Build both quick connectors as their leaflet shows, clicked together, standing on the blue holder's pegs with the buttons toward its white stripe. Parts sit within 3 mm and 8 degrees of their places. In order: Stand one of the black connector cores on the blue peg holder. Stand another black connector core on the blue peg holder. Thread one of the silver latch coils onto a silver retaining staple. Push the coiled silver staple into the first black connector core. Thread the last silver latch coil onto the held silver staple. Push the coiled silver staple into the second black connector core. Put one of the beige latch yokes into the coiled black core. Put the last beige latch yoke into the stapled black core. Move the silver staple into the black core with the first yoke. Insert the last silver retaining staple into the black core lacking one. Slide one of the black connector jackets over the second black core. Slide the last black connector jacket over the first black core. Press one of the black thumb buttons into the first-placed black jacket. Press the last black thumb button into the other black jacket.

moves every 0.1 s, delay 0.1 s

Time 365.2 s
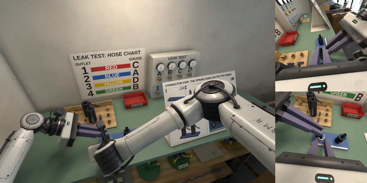C534 R469627338479573565595500531025e550547314 L467617342582552524528500404012e414596252

R501500500499498500500
R500499500499497500500
R500499501500496500500
R501500501500496500500
R501500501500497500500
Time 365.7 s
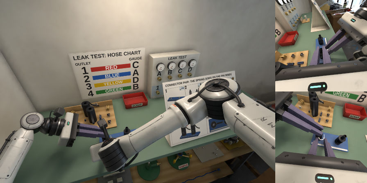C534 R469626338475573563593500537025e552546314 L467617342582552524528500404012e414596252

R500500501500497500500
R500500500499496500500
R501500500499496499500
R501500501500497500500
R500500501500497500500
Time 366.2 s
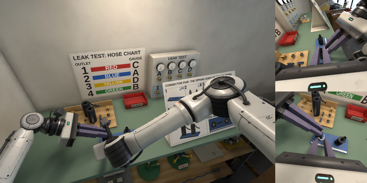C534 R470626338471574561590500543025e555545315 L467617342582552524528500404012e414596252

R500500500
hold
hold
hold
hold
hold
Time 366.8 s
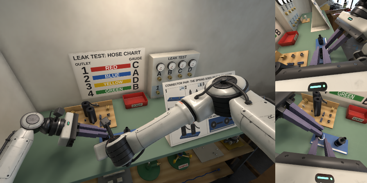C534 R470626338470574560590500544025e556544315 L467617342582552524528500404012e414596252

hold
R500500500500499500500
R500500500500498500500
R501500501500497500500
R501500501499497500500
R500500501499497500500
R500500501500497499500
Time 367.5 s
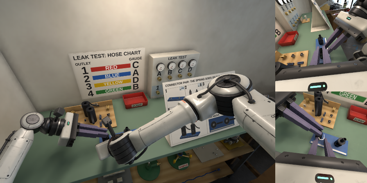C534 R470626339467575558587501549025e558544315 L467617342582552524528500404012e414596252

R500500501500498499500
R500500501499498500500
R501500500499498500500
R501500500500498500500
R500500500500498500500
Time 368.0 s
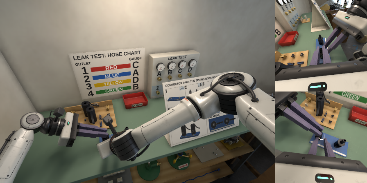C534 R470626339465575556585500553025e560543315 L467617342582552524528500404012e414596252

R500500501499497500500
R500500501499497499500
R500500501500498499500
R500500500500498500500
R500499500500498500500
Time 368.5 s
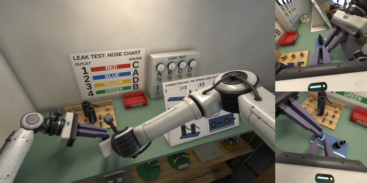C534 R470626339464576554583500556025e561542315 L467617342582552524528500404012e414596252

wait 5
R500500500
hold
hold
R500500501500499500500
R500500501500498500500
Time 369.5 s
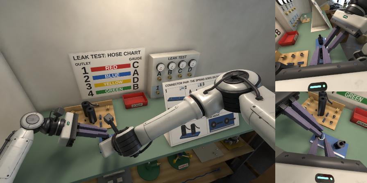C534 R470626339463576553582500557025e562541315 L467617342582552524528500404012e414596252

R500500501500498500500
hold
R500500500500498500500
hold
R500500500499499500500
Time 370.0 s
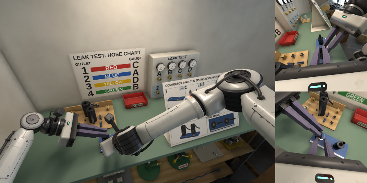C534 R470626340461576552580500560025e563541315 L467617342582552524528500404012e414596252

R500500500499498500500
R500500501
R500500501500499500500
R500500501500499500500
R500500501500498500500
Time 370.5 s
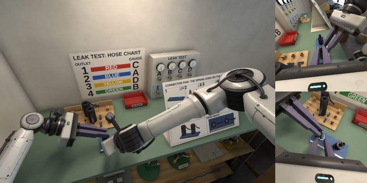C534 R470626340460577550578500562025e564540315 L467617342582552524528500404012e414596252

hold
hold
hold
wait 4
R499500499500501500500
R499500499500502500500
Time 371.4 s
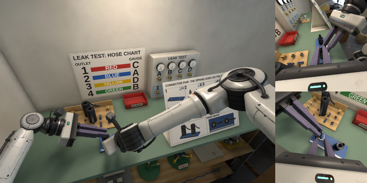C534 R471626340459577550578500563025e564540315 L467617342582552524528500404012e414596252

R499500499500502500500
R499500499500502500500
hold
R499500500500501500500
R499500499500502500500
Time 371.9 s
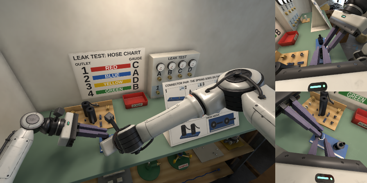C534 R470626340461577551580500560025e562540315 L467617342582552524528500404012e414596252

R499500499500502500500
R500500499500502500500
R500500500500502500500
R499500500500502500500
R499500499500502500500
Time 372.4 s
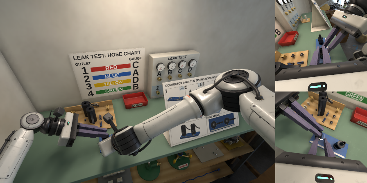C534 R470626340464577553582500557025e561541315 L467617342582552524528500404012e414596252

R499500499500502500500
hold
hold
hold
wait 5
R500500500500501501500
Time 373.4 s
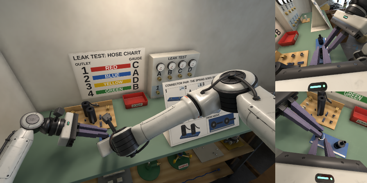C534 R470626339465577554584500554025e560541315 L467617342582552524528500404012e414596252

R500500500500502501500
hold
R500500500500501500500
R500500500500502500500
hold
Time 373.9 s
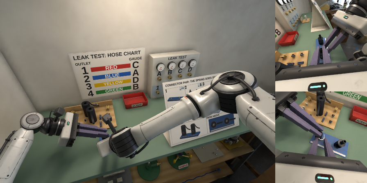C534 R470626339466577555585500552025e559542315 L467617342582552524528500404012e414596252

R500500500500501500500
R500500500501502500500
hold
R499500499500501500500
hold
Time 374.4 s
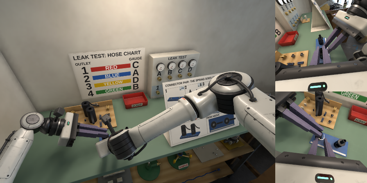C534 R470626339468576556587500550025e558542315 L467617342582552524528500404012e414596252

R500500500
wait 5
L500500500500500500514
L500500500500500500506
hold
hold
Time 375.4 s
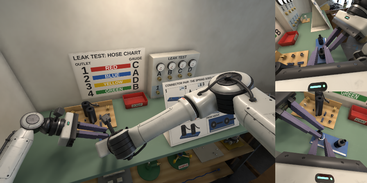C534 R470626339468576556587500549025e558542315 L467617342582552524528500404026e414596252

hold
hold
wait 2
R500500499500501500500
R500500499500502500500
R500500499499502499500
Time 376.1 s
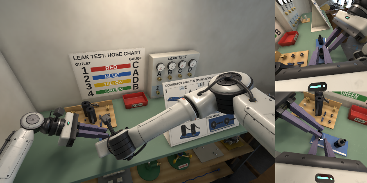C534 R470626339469576557588500548025e557543315 L467617342582552524528500404018e414596252

hold
R500500499
R501500499500501500500
hold
R500500500
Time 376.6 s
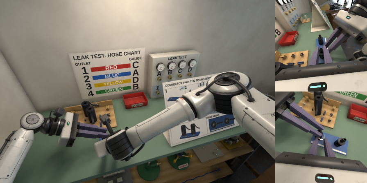C534 R470626339470577556588500547025e557542315 L467617342582552524528500404018e414596252

hold
hold
hold
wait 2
R500500499500501500500
hold
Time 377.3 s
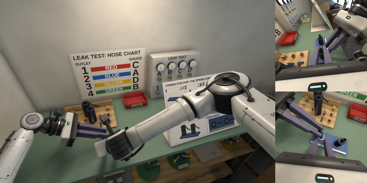C534 R470626339470577557589500546025e557542315 L467617342582552524528500404018e414596252

R500500499500501500500
R500500498501502501500
R500500497501503501500
R500500497501504501500 L500500500500500500493
R500500498502504501500
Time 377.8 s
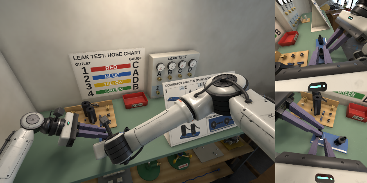C534 R470626337472576559591501542025e555544315 L467617342582552524528500404018e414596252

R500500497502504500500
R500501497502504500500
R500501498501504501500
L500500500500500500495
R500500500500501500500
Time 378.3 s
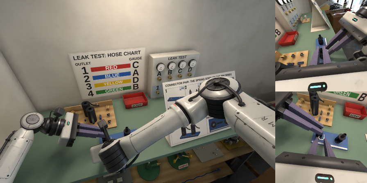C534 R470626336476574563593501536025e552546314 L467617342582552524528500404012e414596252

hold
hold
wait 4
R500500501
R499500502
R499500502500501500500
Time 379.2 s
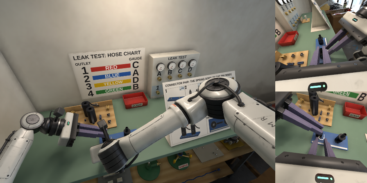C534 R470627337476574563594500535025e552546314 L467617342582552524528500404012e414596252

R499499502
R499500502
hold
R500500500
hold
hold
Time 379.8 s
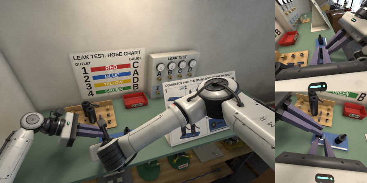C534 R470626337477574563594500535025e551546314 L467617342582552524528500404012e414596252

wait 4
R499500500
R499500501
hold
R500500500500499500500
R500500501
R500500501500499500500
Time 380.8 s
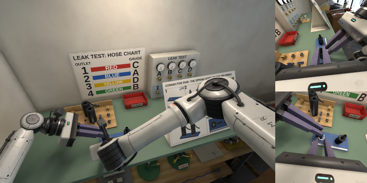C534 R469626338476574563594500535025e552546314 L467617342582552524528500404012e414596252

R500500501500498500500
R501500500500497500500
R501500500499497500500
R500500501499497499500
R500499501499496499500
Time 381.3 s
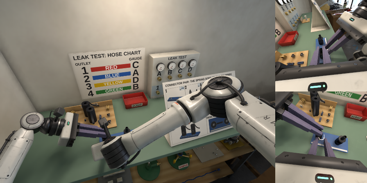C534 R470626338474575561592500539025e553545314 L467617342582552524528500404012e414596252

R500500501499496500500
R501500501499497500500
R501500500499497500500
R500500500499497499500
R500500500
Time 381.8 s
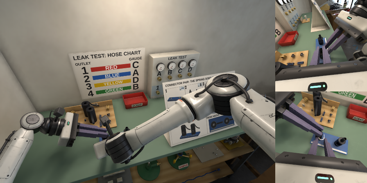C534 R470626338470576558589500546025e556543315 L467617342582552524528500404012e414596252

hold
hold
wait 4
R500500500500499500500
R500500500500498500500
R501500501500498500500
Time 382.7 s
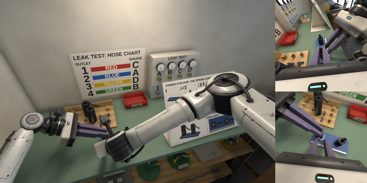C534 R470626338470576557588500547025e557543315 L467617342582552524528500404012e414596252

hold
R500500501500499500500
hold
R500500501500499500500
hold
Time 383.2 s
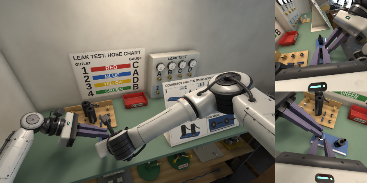C534 R470626339468576556587500549025e558542315 L467617342582552524528500404012e414596252

hold
hold
hold
hold
hold
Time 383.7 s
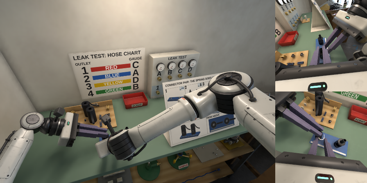C534 R470626339468576556587500549025e558542315 L467617342582552524528500404012e414596252

hold
hold
hold
R499500500500501500500
hold
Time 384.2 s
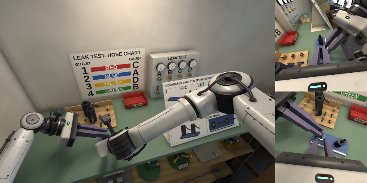C534 R470626339468576556587500549025e558542315 L467617342582552524528500404012e414596252

R500500500500501500500
R500500500
hold
hold
hold
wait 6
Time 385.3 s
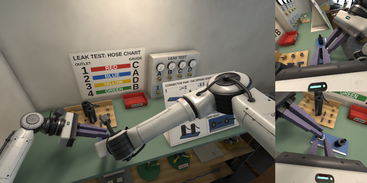C534 R470626339469576557588500548025e557543315 L467617342582552524528500404012e414596252

R500500501
hold
R500500501501501501500
hold
R500501500500500500500
hold
